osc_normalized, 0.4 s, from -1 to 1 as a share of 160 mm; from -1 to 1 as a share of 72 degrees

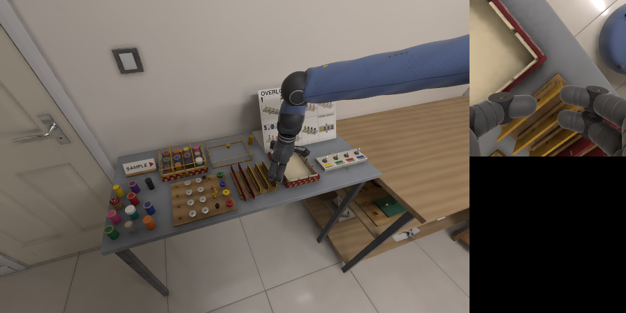R 664 -134 74, 1 0 -100, -92 39 -1, 23, tips 0 -23 159, 15 22 160, -15 22 160. Base. Head 4 43. Camera 139 1 659, 72 6 -69, 7 -100 0

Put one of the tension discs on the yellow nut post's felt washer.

[-0.276, 0.530, 0.000, 0.004, 0.004, -0.001, 0.70, 0.000, 0.000, 0.000, 0.000, 0.000, 0.000, 0.000, 0.000, 0.000, 0.000, 0.000, 0.000, 0.000, 0.000]
